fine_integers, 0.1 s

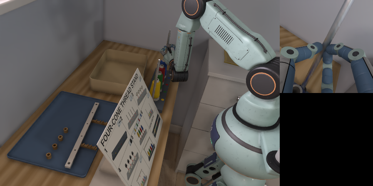R 376 -453 186, 37 -93 6, -93 -37 -5, 4, tips 0 -16 146, 7 4 145, -3 4 145. Base. Camera 291 730 751, 14 -78 -61, -96 -25 10
37577,-45286,18562,14161,-10161,15585,364,0,-1621,14617,699,365,14467,-302,443,14482,0,0,0

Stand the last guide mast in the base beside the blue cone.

37575,-45285,18265,14159,-10159,15588,1253,0,423,13478,-1524,-890,12778,1852,-1095,12604,-7,20,0
